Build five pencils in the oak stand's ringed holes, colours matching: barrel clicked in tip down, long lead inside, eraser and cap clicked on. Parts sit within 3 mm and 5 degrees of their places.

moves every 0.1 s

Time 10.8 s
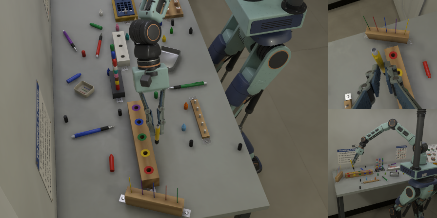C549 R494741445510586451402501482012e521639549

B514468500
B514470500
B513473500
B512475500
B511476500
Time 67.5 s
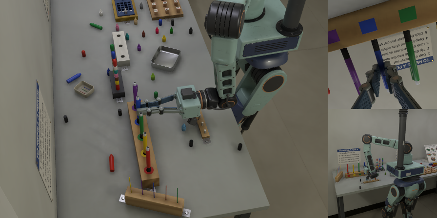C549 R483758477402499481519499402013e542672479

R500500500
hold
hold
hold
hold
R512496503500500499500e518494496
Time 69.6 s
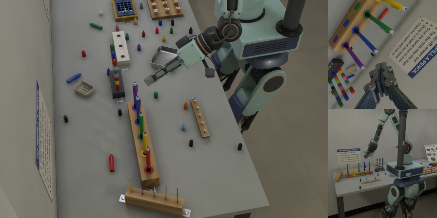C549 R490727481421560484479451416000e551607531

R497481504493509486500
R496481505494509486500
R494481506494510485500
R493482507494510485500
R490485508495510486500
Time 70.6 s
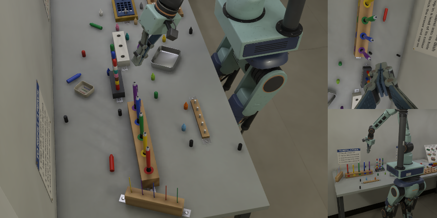C549 R480715489459591492426461446000e555601550

R491518507498512487500
R493520506499512487500
R495521503499513487500
R497521502500513487500
R498521502500513487500
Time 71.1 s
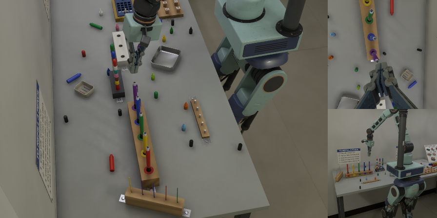C549 R477726491482598497407482467000e540606545

R498521502501513488500
R499521502501512488500
R500519501501510491500
R500511501501506495500
R500503500
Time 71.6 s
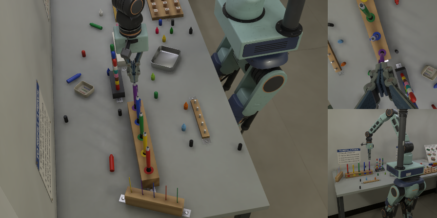C549 R476736492500600500401500486000e527613541

R500500500
hold
hold
R500504499
R501508499
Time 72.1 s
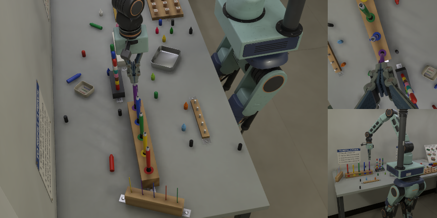C549 R476737492500600500401500486000e527613540

R501513500
R502515502
R502518502
R501523501
R502526501
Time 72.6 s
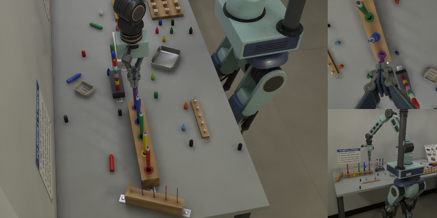C549 R476742492499600499401499486000e525615539

R502523502
R502518502
hold
R502517502501500498500
hold
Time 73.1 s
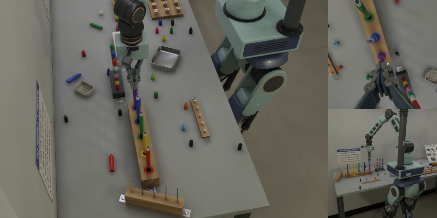C549 R476743492499600499401498486000e524616538

R502516502
R501510502
R501504501
R501500501
R501497501
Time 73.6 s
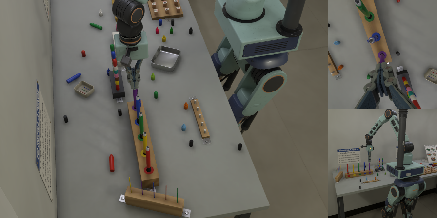C549 R476743492500600500401500486000e524616539

R500496500
hold
hold
hold
R501488496
R502477490
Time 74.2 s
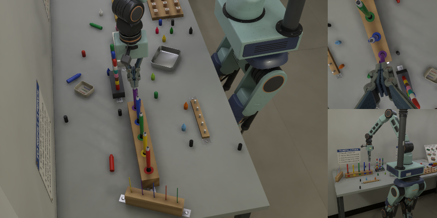C549 R476740491500600500401500486000e525615539

R505479477
R508489467
R507500468
R505509478
R502511489
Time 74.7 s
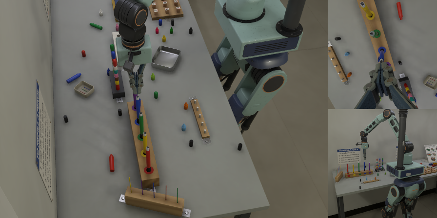C549 R479735477500600500401500486000e526617533

R501511497
R501513500
R501516501
R501519501
R501524502
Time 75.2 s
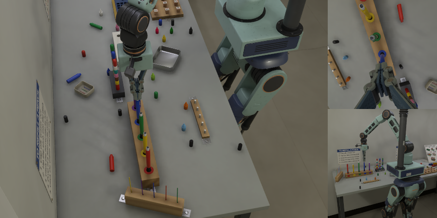C549 R479739476499600499401499486000e524618532

R502528502
R502527501
R502521501
R502518502
hold
hold
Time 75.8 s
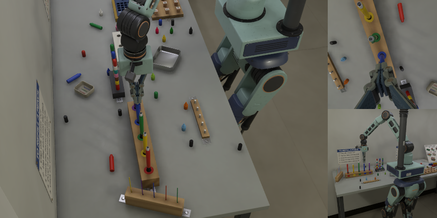C549 R479743476499600499401498486000e523620530

R501511502
R500504501
R500500501
R500497501
R500496500
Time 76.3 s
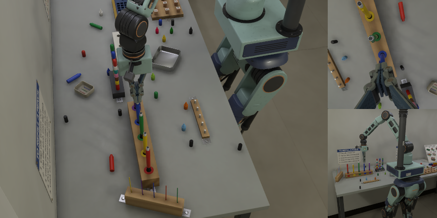C549 R479742476500600500401500486000e523620531

hold
hold
hold
R501488496
R503477489
R506479475
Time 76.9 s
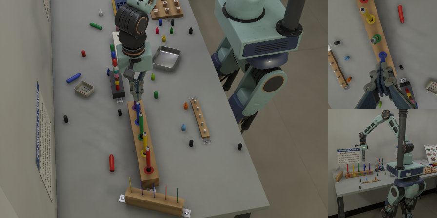C549 R480737474500600500401500486000e525618531

R508488464
R507501467
R506509476
R503512489
R501512496
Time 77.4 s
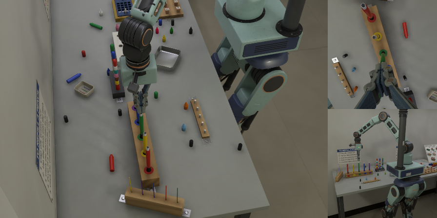C549 R483737460500600500401500486000e524623523

R500513500
R501517502
R501520503
R500525503
R500529504
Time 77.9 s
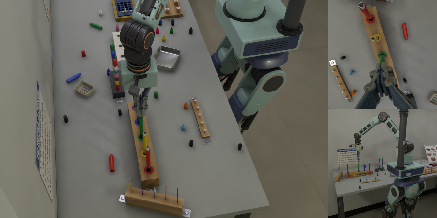C549 R483740460499600499401499486000e523624522

R501529504
R501523504
hold
hold
R500511502
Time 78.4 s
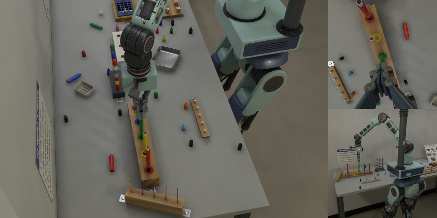C549 R483743460499600499401499486000e523625522

R500504502
R499500501
R500497501
R500496501
hold
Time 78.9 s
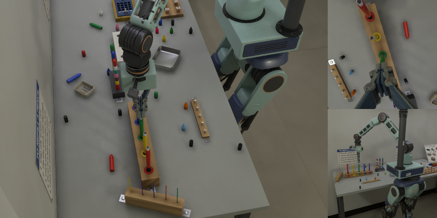C549 R483742460500600500401500486000e523625522

hold
hold
R501490495
R502480489
R504477476
R507482465
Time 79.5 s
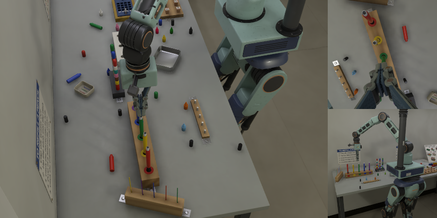C549 R483735455500600500401500486000e524624521

R509489458
R509494457
R508499458
R507505461
R505512472
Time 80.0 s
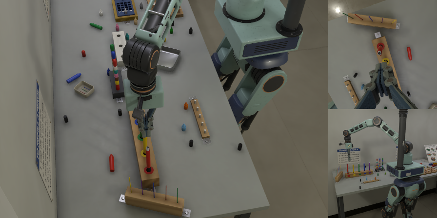C549 R488732432500600501401501486000e525636507

R503515483
R501514492
R500512498
R500515501
R501519502
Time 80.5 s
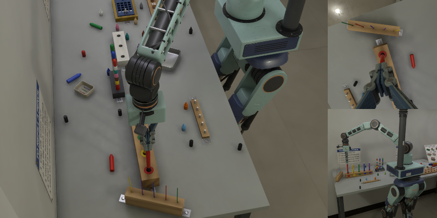C549 R488739428500600500401500486000e524641503

R501523504
R501529504
R501532504
R501530504
R501525504
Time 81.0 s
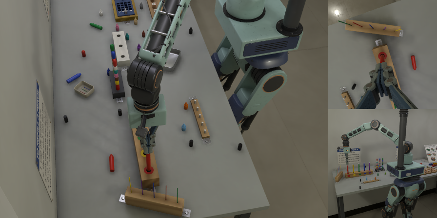C549 R489743428499600498401499486000e524641503

hold
hold
R500513502
R500505501
R500500501
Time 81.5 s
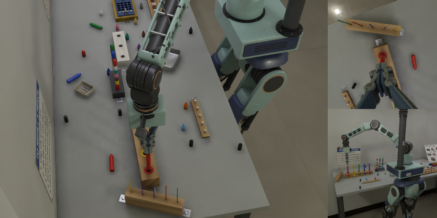C549 R489743428500600500401500486000e524642503

R500497501
R500496501
hold
hold
hold
R502490495499502500500
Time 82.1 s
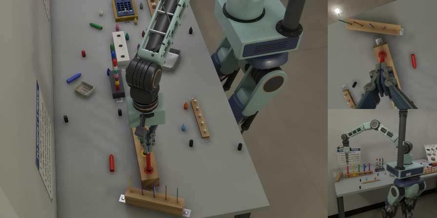C549 R489742428500600500401500486000e524641503

R505481488497504500500
R512482476494506501500
R517490466492507501514
R520499460492507500500
R518505461492508499500
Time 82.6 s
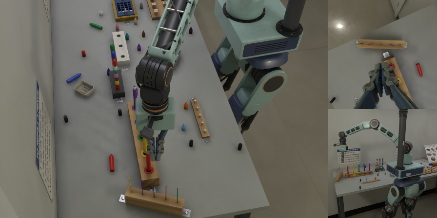C549 R495735414499599489400498497006e528641500

R517512466493507499500
R513516473494506500500
R508518484495504500500
R503516493496502500500
R500510499
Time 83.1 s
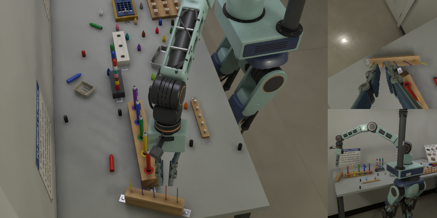C549 R501743402498598480400499506014e531646495

hold
hold
R500500500
R500501500
R501505500
R501509500500501499500
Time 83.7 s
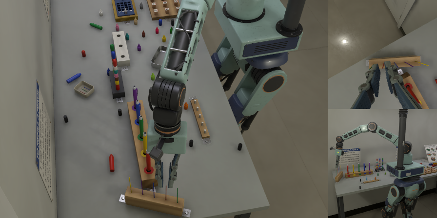C549 R501745402498598479400500506014e530647495

R501512500
R500511499500500500500
R500508500
R500506500
hold
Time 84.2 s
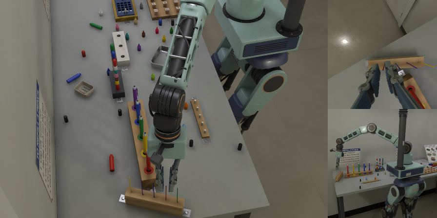C549 R501750402499598479400500507014e530649494

hold
R500500500500500500486
hold
hold
hold
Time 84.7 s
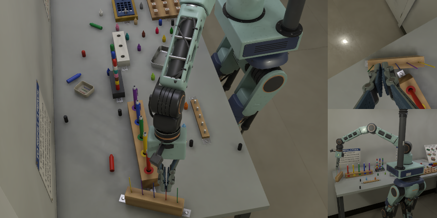C549 R501750402499598479400500507002e530649493

hold
hold
hold
hold
R500484500
R500467501500501500500
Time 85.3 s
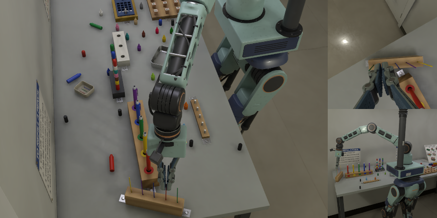C549 R501745402499598479400500507002e530648494

R497455506500504500500
R494454512500508500500
R489454520501512500500
R486455526501514500500
R485458531501514500500
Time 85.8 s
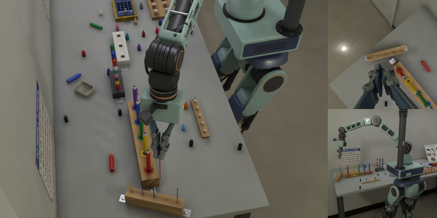C549 R496720412494598480404500526002e533633503

R484462532501514500500
R483467532501513500500
R484474530500512500500
R488490523500509499500
R494505513501505499500
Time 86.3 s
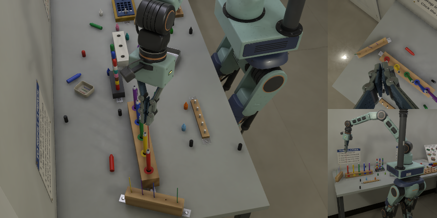C549 R489708427491598481411501546002e536621515

R496508506
hold
R500500500500500501500
R500500499
hold
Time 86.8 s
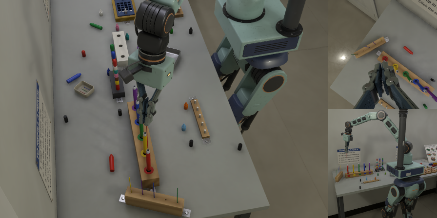C549 R488709428490598482412500547002e536621515

hold
hold
R501504501
R501507502
R500508501
R499508499
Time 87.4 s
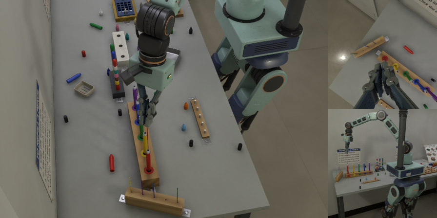C549 R489712428490598482412500547002e536621515

R500512499
R501517500
R500526500
R500535500
R500541500
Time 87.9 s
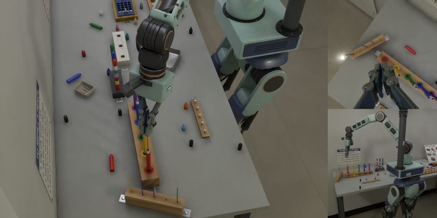C549 R489724428490598482412500547002e534624513

R500542501
R500536500499500501500
R500528500
R501514500
R500504500
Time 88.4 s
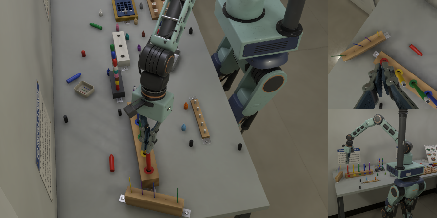C549 R489741428489598482412499547002e531629509

hold
hold
hold
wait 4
R500499499500500500510
R500500499500500500508
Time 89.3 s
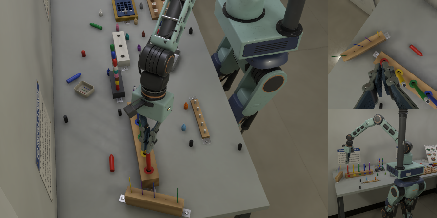C549 R488740428489598481412499547007e531629509

R500500500
hold
hold
hold
R504489494
R510479487
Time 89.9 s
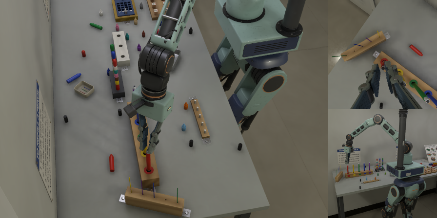C549 R489739427490598482412499547014e532628509

R520482474
R527493465
R530502459
R530507460500500499500
R526513466
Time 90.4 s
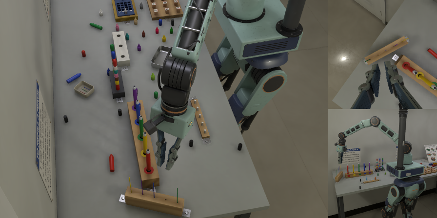C549 R503735409490598482412500547014e538635498

R522517470
R513519481
R506518491
R502511497
hold
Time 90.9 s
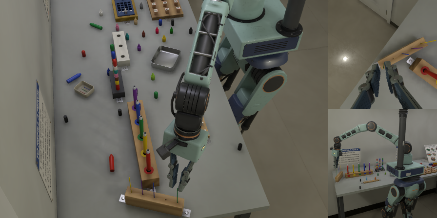C549 R509744400490598482412500547014e541644491

hold
hold
R499505501
R499510501
R500512501
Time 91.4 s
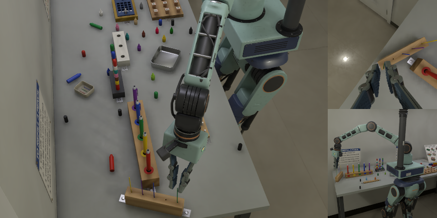C549 R509746400490598482412500547014e540645491

R500510500
R500508500
R500507500
hold
hold
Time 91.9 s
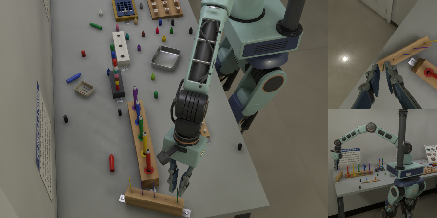C549 R509750400490598482412500547014e540647490

R500499500500500500486
R500500500
hold
hold
hold
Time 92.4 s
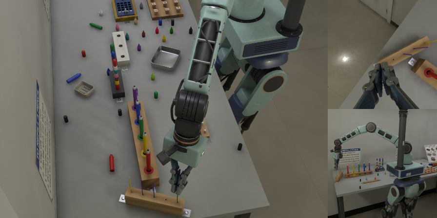C549 R509750400490598482412500547002e540647490

hold
hold
hold
R500485500
R499469501
R497457505
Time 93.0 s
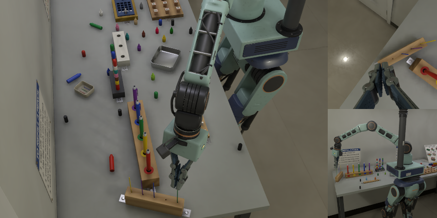C549 R509741400490598481412500547002e540643491

R495454511
R490457523
R485464532
R481469538
R481473540
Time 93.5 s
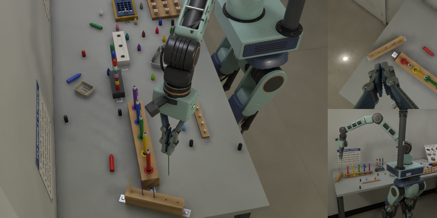C549 R502720416490598481412500547002e540627505

R481476542
R480478543
R480481543
R480483544
R479484545
